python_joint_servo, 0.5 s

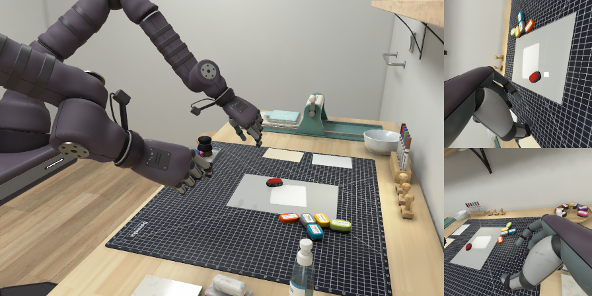R joints 33 36 47 109 -6 4 14, 648 -53 200, -1 77 -64, 100 1 0, 39, tips 15 3 140, 15 80 141, 6 35 79, -9 32 70, -22 32 62. L joints 25 30 0 105 -164 6 87, 673 410 117, 22 51 -83, -86 51 9, 27, tips 15 -11 140, 15 -70 140, 6 -35 80, -9 -32 71, -22 -31 63. Torso joints 490. Camera 930 -747 527, -27 90 -35, 96 29 1
right.servo_j([0.579, 0.634, 0.819, 1.901, -0.098, 0.072, 0.238])
right.gripper.move(0.039)
right.move_thumb(0.015, 0.003, 0.140)
right.move_index(0.015, 0.080, 0.141)
right.move_middle(0.006, 0.035, 0.079)
right.move_ring(-0.009, 0.032, 0.070)
right.move_little(-0.022, 0.032, 0.062)
left.servo_j([0.430, 0.523, 0.002, 1.840, -2.869, 0.105, 1.524])
left.gripper.move(0.027)
left.move_thumb(0.015, -0.011, 0.140)
left.move_index(0.015, -0.070, 0.140)
left.move_middle(0.006, -0.035, 0.080)
left.move_ring(-0.009, -0.032, 0.071)
left.move_little(-0.022, -0.031, 0.063)
torso.move(0.490)

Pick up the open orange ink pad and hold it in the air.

right.servo_j([0.796, 1.140, 1.155, 1.858, -0.156, -0.049, 0.128])
right.gripper.move(0.040)
right.move_index(0.015, 0.081, 0.141)
right.move_middle(0.006, 0.035, 0.080)
left.servo_j([0.425, 0.784, 0.030, 1.447, -2.543, -0.332, 1.116])
left.gripper.move(0.025)
left.move_thumb(0.015, -0.013, 0.140)
left.move_index(0.015, -0.071, 0.141)
left.move_ring(-0.009, -0.032, 0.070)
left.move_little(-0.022, -0.031, 0.062)
torso.move(0.489)
